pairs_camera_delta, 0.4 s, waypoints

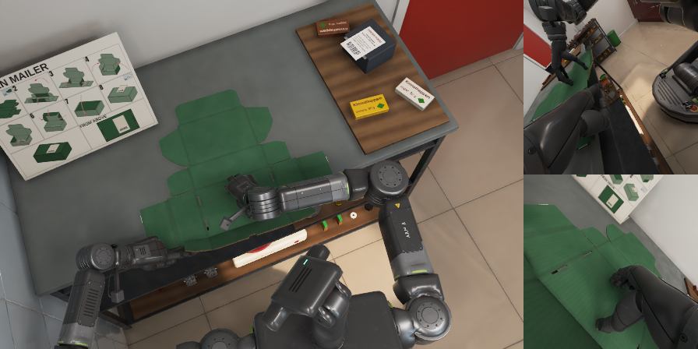R -59 78 1411, 3 41 91, -56 -75 36, 75, tips 14 3 125, 21 94 126, 4 92 125, -12 95 122, -27 95 107. L -272 246 1383, 12 38 92, -93 38 -4, 0, tips 27 -84 87, 27 -144 97, 5 -40 64, -10 -38 59, -21 -38 55. Base. Camera 2191, -4 -41 -91

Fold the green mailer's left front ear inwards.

R: position x=+2 y=+4 z=+8 rotation rx=-0.2 ry=+0.3 rz=-0.1 grip=+3 thumb thumb_x=+0 thumb_y=-3 thumb_z=+0 index index_x=+0 index_y=+0 index_z=+0 middle middle_x=+0 middle_y=+1 middle_z=+1 ring ring_x=+0 ring_y=+0 ring_z=+0 little little_x=-1 little_y=+2 little_z=-1 | L: position x=+2 y=-68 z=-11 rotation rx=-0.8 ry=-1.9 rz=+1.5 index index_x=+0 index_y=-2 index_z=-3 middle middle_x=+0 middle_y=+0 middle_z=+0 ring ring_x=+0 ring_y=+0 ring_z=+0 little little_x=+0 little_y=+1 little_z=+0 | base forward=+0 left=+0 turn_left=+0.0
